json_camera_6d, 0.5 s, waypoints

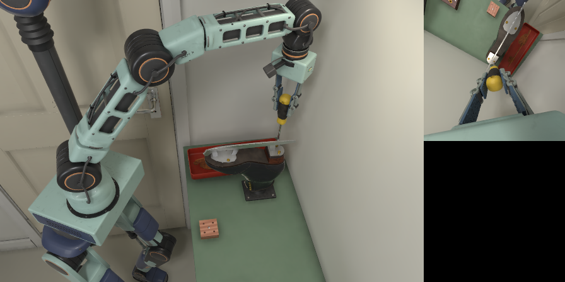R 206 -100 997, 2 64 77, -79 -45 40, 32. Base. Camera 1891, 0 -65 -76
{"arm": {"position": [0.206, -0.100, 0.997], "rotation": [-0.608, 0.616, -0.501, -0.794, -0.455, 0.404], "gripper": 0.032}, "base": [0.000, 0.000, 0.000]}

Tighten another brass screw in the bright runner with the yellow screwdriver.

{"arm": {"position": [0.205, -0.102, 0.996], "rotation": [0.230, 0.738, -0.634, -0.973, 0.182, -0.141], "gripper": 0.000}, "base": [0.000, 0.000, 0.000]}
